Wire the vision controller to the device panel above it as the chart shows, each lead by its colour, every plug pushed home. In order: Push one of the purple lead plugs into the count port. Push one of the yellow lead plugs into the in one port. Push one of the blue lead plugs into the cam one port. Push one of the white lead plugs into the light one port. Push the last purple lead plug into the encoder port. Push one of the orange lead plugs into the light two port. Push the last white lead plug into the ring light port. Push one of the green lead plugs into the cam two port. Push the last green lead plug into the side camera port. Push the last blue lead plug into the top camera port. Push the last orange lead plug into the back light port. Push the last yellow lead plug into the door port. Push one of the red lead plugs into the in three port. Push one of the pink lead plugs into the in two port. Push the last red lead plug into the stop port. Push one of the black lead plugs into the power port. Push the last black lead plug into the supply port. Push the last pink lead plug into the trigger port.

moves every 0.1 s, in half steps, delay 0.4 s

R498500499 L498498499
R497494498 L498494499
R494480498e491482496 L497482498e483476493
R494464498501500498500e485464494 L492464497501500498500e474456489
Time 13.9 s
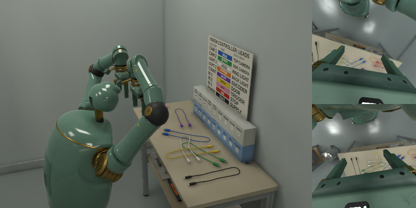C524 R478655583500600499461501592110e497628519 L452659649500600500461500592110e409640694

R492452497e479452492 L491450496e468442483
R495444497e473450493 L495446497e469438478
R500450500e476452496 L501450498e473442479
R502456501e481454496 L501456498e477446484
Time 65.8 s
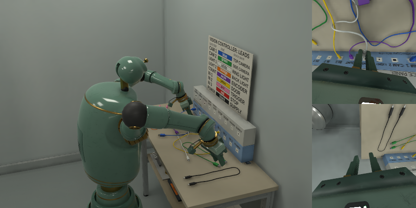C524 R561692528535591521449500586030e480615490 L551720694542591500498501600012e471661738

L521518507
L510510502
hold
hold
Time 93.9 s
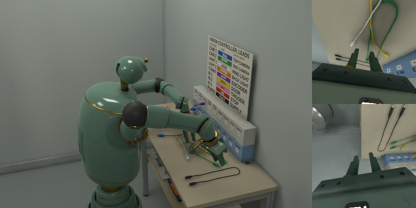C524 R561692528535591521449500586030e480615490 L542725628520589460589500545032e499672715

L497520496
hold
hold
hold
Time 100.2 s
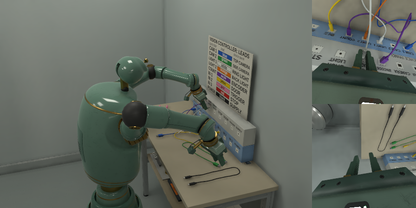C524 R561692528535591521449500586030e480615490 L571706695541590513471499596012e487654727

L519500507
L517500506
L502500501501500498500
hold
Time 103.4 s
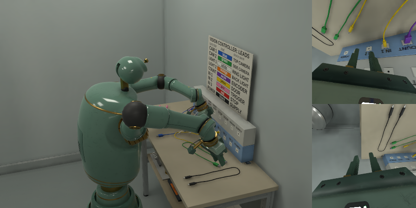C524 R561692528535591521449500586030e480615490 L576716641546586481540499592031e503664710

L511554430495526496500
L506546463497514496500
L501532487499504497503
hold
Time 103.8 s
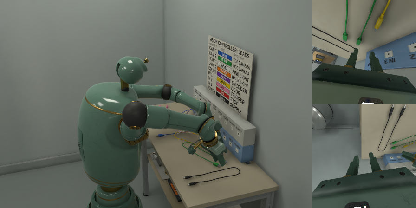C524 R561692528535591521449500586030e480615490 L580726612538584461571500571035e512675691

L499502502500500500496
hold
L500500500
hold
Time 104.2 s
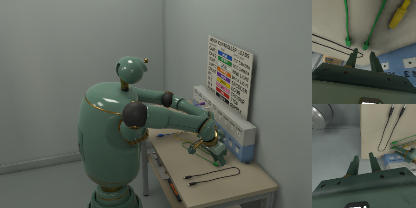C524 R561692528535591521449500586030e480615490 L582735605536583457577500564036e513683682

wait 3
L501506503500500500503
L503514504
L501522503500500500496
L501528503
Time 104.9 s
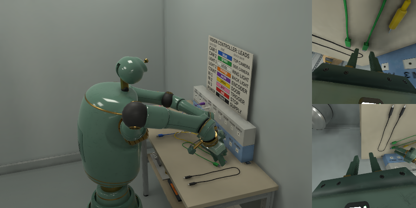C524 R561692528535591521449500586030e480615490 L582735605536583457577500564032e513683681

L501522503
L499512502
hold
L497504501500498500500
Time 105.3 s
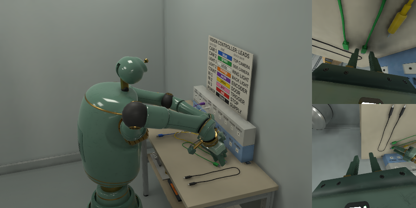C524 R561692528535591521449500586030e480615490 L582739606535583457577500564031e512685681

hold
L497504501500500500469
hold
hold
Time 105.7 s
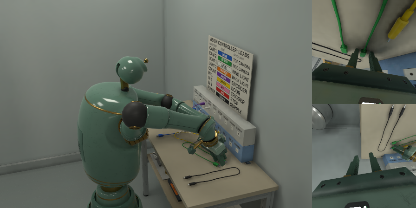C524 R561692528535591521449500586030e480615490 L582741606536583456577500564031e512686680

hold
L498504499
hold
hold
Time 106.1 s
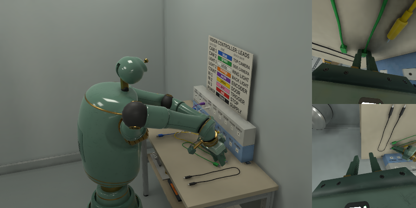C524 R561692528535591521449500586030e480615490 L582741606537582456577500564015e512687681

L496492500
L494476504
L487450518500496500500
L476432533500492500500e498454552
L461422555502484501500
L450420574501478503500
L441418587499474502500
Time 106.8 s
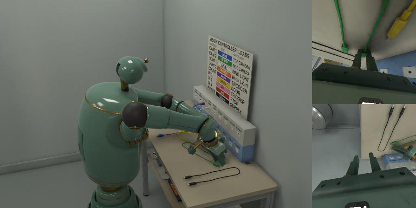C524 R561692528535591521449500586030e480615490 L582739606536582457577500564015e512685682

L438420595499470502500
L436430600501470503500
L438446605501472503500
L440466613502472501500
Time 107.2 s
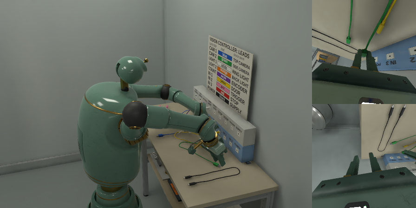C524 R561692528535591521449500586030e480614490 L574723618541583462569499573015e509675698

L443482621502472501500
L443490626499474502500
L444496629499474502500
L445498631502474501500
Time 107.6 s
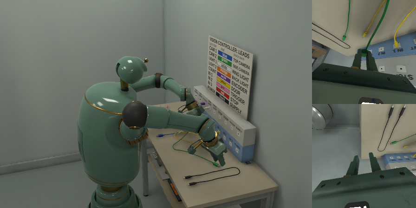C524 R561692528535591521449500586030e480615490 L562709636548582470553500585015e497663718

L448500630502474501500
L456506632502472501500
L463512635501472503500
L472518635499472502500
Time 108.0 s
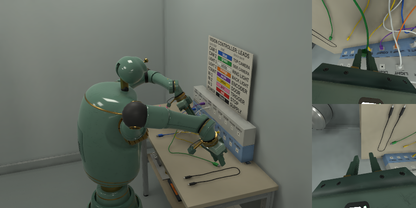C524 R561692528535591521449500586030e480615490 L548706666554582481533501594015e476662735

L484522629500472500500
L507534612502468501500
L533548590502464501500e513506500
L561562564501464498500
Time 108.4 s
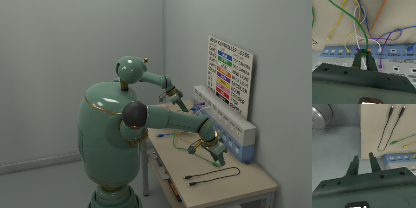C524 R561692528535591521449500586030e480615490 L539707695556583492514500599015e451663744

L577566543501466498500
L571562527502476501500
L559552516501488498500
L538536509501494498500
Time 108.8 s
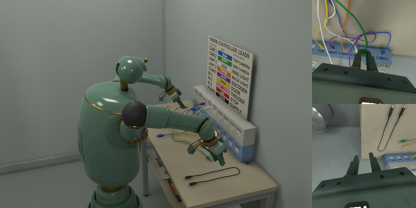C524 R561692528535591521449500586030e480615490 L540715719555583505490500599015e443665745

L522520506
L509508500
hold
hold
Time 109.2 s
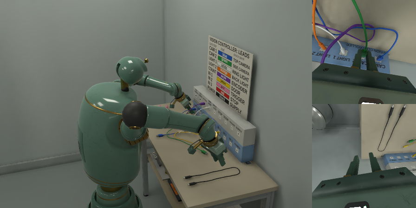C524 R561692528535591521449500586030e480615490 L555728727554583515472500596015e458670742

hold
L500500500
hold
hold
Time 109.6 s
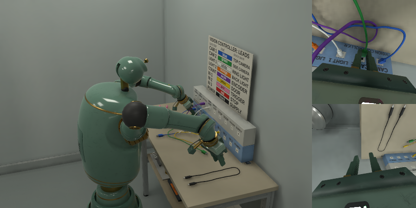C524 R561692528535591521449500586030e480615490 L558731727554583516471500596015e461671741

hold
L501498498501502498500
L501494498502504496500
L500494500504504495500
L504496502
L508500502
L510500502
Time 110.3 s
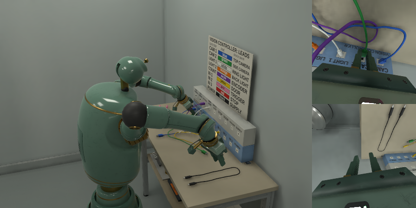C524 R561692528535591521449500586030e480615490 L558731727554582516472500596015e461671741

L510498502
L509498504
L509498504
L510500502
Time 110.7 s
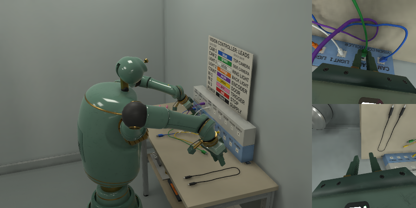C524 R561692528535591521449500586030e480615490 L559731727556581517473499596015e461671741

L512500503
L512500503
L512500503
L515500505
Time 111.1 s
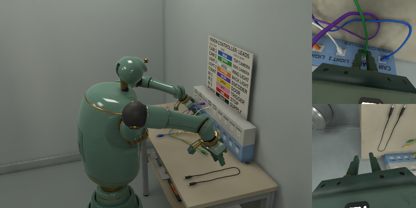C524 R561692528535591521449500586030e480615490 L561730728556581517473499596015e463671740

L517500506
L517500506
L502500501500500500500
L502500501501500498500
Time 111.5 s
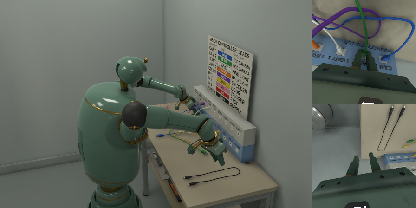C524 R561692528535591521449500586030e480615490 L562730728556581517473499596015e464672740

hold
hold
L503500499
hold
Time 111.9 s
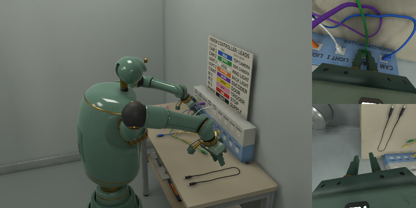C524 R561692528535591521449500586030e480615490 L563730729555582516473499596015e465672740

hold
L504500500499500497500
L506500501
L508500502
L511500501
hold
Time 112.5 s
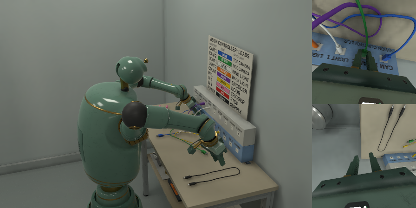C524 R561692528535591521449500586030e480615490 L563730729555582517473498596015e465672740

hold
L502502501500500500500
hold
hold
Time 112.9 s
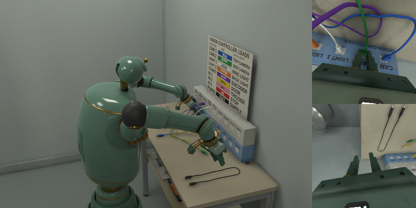C524 R561692528535591521449500586030e480615490 L563730729555582516473499596015e465672740

hold
L500500500
hold
hold
hold
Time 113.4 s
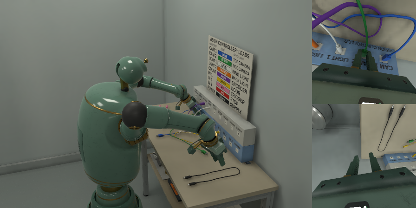C524 R561692528535591521449500586030e480615490 L563730729555582516473499596015e465672740

L500500500500500500514
hold
hold
hold
L498498499
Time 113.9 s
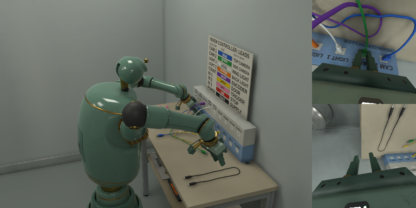C524 R561692528535591521449500586030e480615490 L563730729555582516473499596015e465672740

L496490498501500498500
L493478497
L484450488500502500500
L473422477499506502500
L478398463498510504500
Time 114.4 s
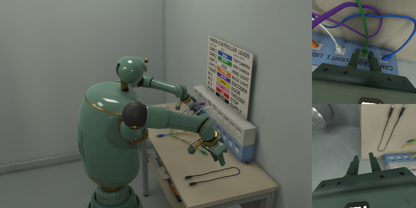C524 R561692528535591521449500586030e480615490 L563730729555582516473499596029e465672740

L490384451497516505500
L498398428499524506500
L502426406499532506504
L503458380499542506500e543474483
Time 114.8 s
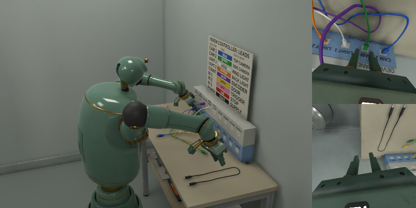C524 R561692528535591521449500586030e480615490 L561723727556582516474499597029e461668741

L503484360499548506497e552482478
L502496353500550504500e563490470
L501498351500550504500
L501498351500552504500
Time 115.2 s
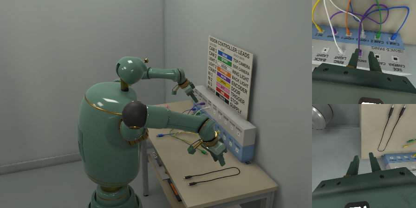C524 R561692528535591521449500586030e480615490 L559699711555584505491499600033e464660740

L501500352500552504500
L502500353500550504500
L503504356501548503504
L502526373503544504500
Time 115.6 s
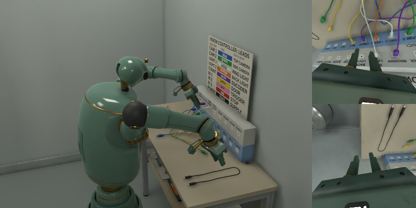C524 R561692528535591521449500586030e480615490 L560697680549586487528499596030e478657734

L500556396503536504500
L500592425503526504500
L502620448503518504500
L501624465501512503500
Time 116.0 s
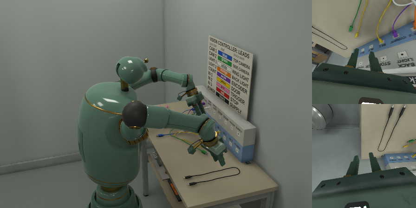C524 R561692528535591521449500586030e480615490 L561698648538588471562499579034e495658720

L499612478502508501503
L499582488
L499550497500500500495
L501524503
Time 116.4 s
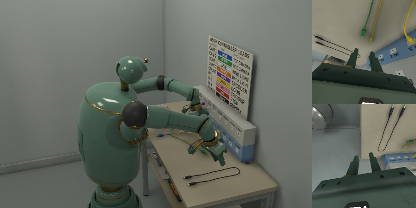C524 R561692528535591521449500586030e480615490 L561713631529590466577500564034e504669708

hold
hold
hold
hold
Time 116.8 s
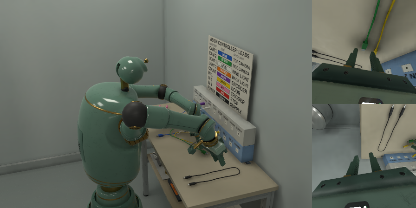C524 R561692528535591521449500586030e480615490 L561734626526590466580500560037e505680704

L496506503
L496514505501500498503
L496522505
L498526504502500501495
L499522502
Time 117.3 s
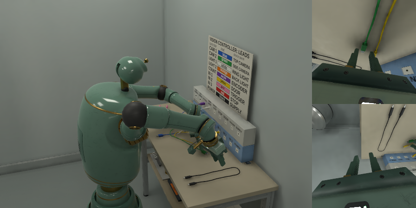C524 R561692528535591521449500586030e480615490 L561736627526590466580500560032e505681704

L498514499
hold
hold
L499504502500502500470
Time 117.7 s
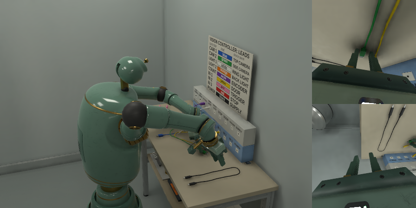C524 R561692528535591521449500586030e480615490 L560741628526591466580500560030e504683704

hold
hold
hold
hold
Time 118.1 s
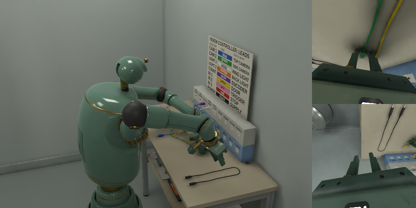C524 R561692528535591521449500586030e480615490 L560742627526591466580499560017e504684704

hold
L496492503
L495476506500498500500
L489450519500494500500
L479430536500490500500
L465420561499480502500
L455418583499470502500
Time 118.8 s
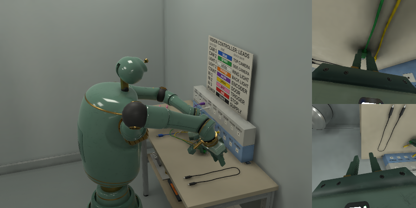C524 R561692528535591521449500586030e480615490 L560740628526590466580499560015e503684705

L449418595499466502500e439432578
L445420603501464503500
L448430611501464503500
L452442617502464501500
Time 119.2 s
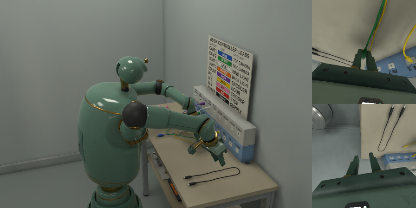C524 R561692528535591521449500586030e480615490 L554725638530590469572500569015e500675714

L457456626502464501500
L459468631501466503500
L462474634499468502500
L465474636500468500500
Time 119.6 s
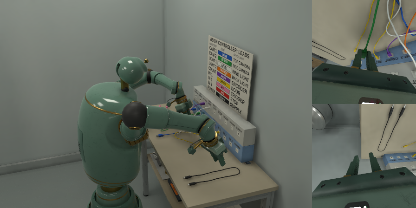C524 R561692528535591521449500586030e480615490 L543709661537590478551500586015e483662730

L474480636502466501500
L490486634502462501500
L516496631502458501500
L539508629500458500500
